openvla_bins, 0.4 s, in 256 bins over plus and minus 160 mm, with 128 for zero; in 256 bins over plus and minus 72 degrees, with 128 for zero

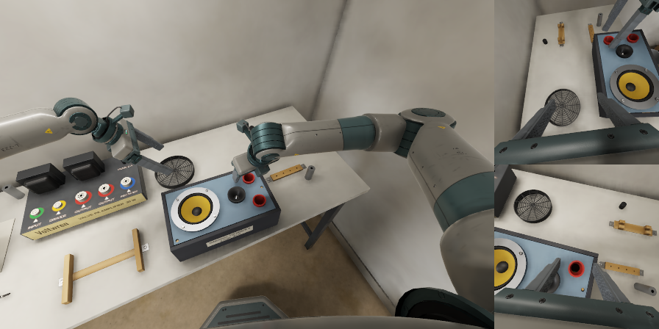R 2 30 721, -17 31 93, 88 -37 29, 80. L -274 -20 704, 44 35 83, 45 71 -54, 104. Base. Camera 724, 0 -62 -79

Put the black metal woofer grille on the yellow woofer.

105 110 128 129 114 114 159 87 136 178 122 124 147 208 128 128 128
